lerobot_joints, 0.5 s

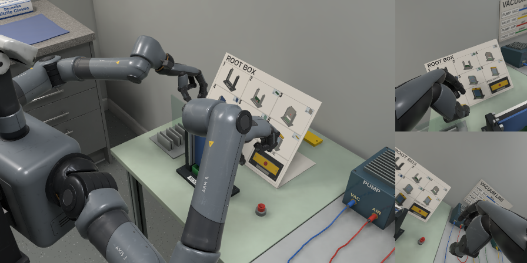R joints -31 72 77 123 -102 92 -154, 370 -445 315, 23 -8 -97, 90 -37 24, 54, tips 17 11 124, 27 81 125, 6 82 125, -13 40 66. L joints 78 36 -56 106 55 -74 78, 577 -123 234, -2 -36 -93, -97 22 -6, 27, tips 17 -25 123, 25 -68 125, 6 -68 124, -13 -40 67. Torso joints 598. Base. Camera -314 -786 943, 64 47 -60, 59 -81 0
{"right_j1.pos": -31.5, "right_j2.pos": 72.0, "right_j3.pos": 77.4, "right_j4.pos": 123.1, "right_j5.pos": -102.4, "right_j6.pos": 91.6, "right_j7.pos": -153.6, "right_grip.pos": 56, "right_thumb_x.pos": 17.0, "right_thumb_y.pos": 11.5, "right_thumb_z.pos": 124.0, "right_index_x.pos": 26.7, "right_index_y.pos": 81.4, "right_index_z.pos": 125.1, "right_middle_x.pos": 5.6, "right_middle_y.pos": 82.2, "right_middle_z.pos": 125.0, "right_ring_x.pos": -13.1, "right_ring_y.pos": 40.5, "right_ring_z.pos": 66.5, "left_j1.pos": 77.6, "left_j2.pos": 35.6, "left_j3.pos": -55.8, "left_j4.pos": 106.3, "left_j5.pos": 55.4, "left_j6.pos": -73.6, "left_j7.pos": 78.1, "left_grip.pos": 28, "left_thumb_x.pos": 17.1, "left_thumb_y.pos": -25.1, "left_thumb_z.pos": 123.3, "left_index_x.pos": 25.4, "left_index_y.pos": -68.0, "left_index_z.pos": 125.0, "left_middle_x.pos": 5.6, "left_middle_y.pos": -68.3, "left_middle_z.pos": 124.5, "left_ring_x.pos": -13.1, "left_ring_y.pos": -40.2, "left_ring_z.pos": 66.7, "t1.pos": 597.6, "forward.pos": 0.0, "left.pos": 0.0, "turn_left.pos": 0.0}

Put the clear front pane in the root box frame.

{"right_j1.pos": -31.5, "right_j2.pos": 72.0, "right_j3.pos": 77.4, "right_j4.pos": 123.0, "right_j5.pos": -102.5, "right_j6.pos": 91.5, "right_j7.pos": -153.7, "right_grip.pos": 56, "right_thumb_x.pos": 17.0, "right_thumb_y.pos": 11.5, "right_thumb_z.pos": 124.0, "right_index_x.pos": 26.9, "right_index_y.pos": 81.1, "right_index_z.pos": 125.0, "right_middle_x.pos": 5.6, "right_middle_y.pos": 82.2, "right_middle_z.pos": 125.1, "right_ring_x.pos": -13.3, "right_ring_y.pos": 40.4, "right_ring_z.pos": 65.8, "left_j1.pos": 70.5, "left_j2.pos": 45.7, "left_j3.pos": -54.0, "left_j4.pos": 105.6, "left_j5.pos": 59.2, "left_j6.pos": -65.7, "left_j7.pos": 66.5, "left_grip.pos": 28, "left_thumb_x.pos": 16.8, "left_thumb_y.pos": -24.4, "left_thumb_z.pos": 123.6, "left_index_x.pos": 25.6, "left_index_y.pos": -68.0, "left_index_z.pos": 125.0, "left_middle_x.pos": 5.6, "left_middle_y.pos": -68.2, "left_middle_z.pos": 124.4, "left_ring_x.pos": -13.5, "left_ring_y.pos": -40.2, "left_ring_z.pos": 66.8, "t1.pos": 597.5, "forward.pos": 0.0, "left.pos": 0.0, "turn_left.pos": 0.0}
